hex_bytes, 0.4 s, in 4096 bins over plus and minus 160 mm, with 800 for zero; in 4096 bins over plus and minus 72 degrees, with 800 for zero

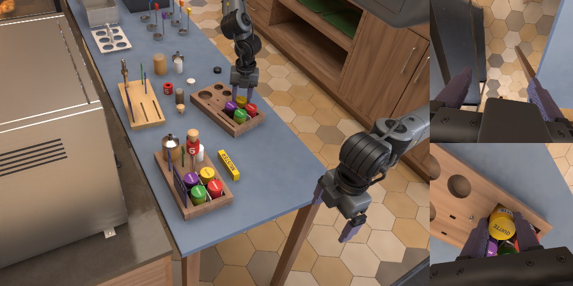R 136 788 1006, 0 100 -1, 100 0 -8, 42. L 299 672 440, 0 100 0, -38 0 92, 94. Base. Camera 851, 4 71 70, 100 -5 0

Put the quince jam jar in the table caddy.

8017FC7F3800800800725800800800800800800000800800800
